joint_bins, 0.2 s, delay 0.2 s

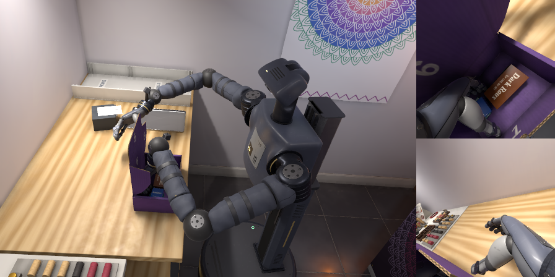R joints 75 68 -81 97 124 -27 31, 599 -221 985, 3 89 -46, 100 -7 -7, 88, tips 15 -4 125, 21 99 126, 4 98 125, -13 99 121, -27 97 106. L joints 72 14 -70 93 65 -99 49, 484 -11 890, -42 17 -89, -82 35 45, 88, tips 15 5 125, 22 -96 126, 4 -99 125, -13 -100 121, -28 -100 105. Torso joints 626. Base. Camera 522 846 1834, -19 -76 -62, -98 17 9

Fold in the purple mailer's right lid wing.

128 129 128 129 128 128 128 220 128 130 128 128 125 128 128 124 128 128 124 128 128 123 130 128 128 128 128 128 128 128 242 128 128 128 127 121 126 128 128 128 128 128 128 128 128 128 128 128 128 128
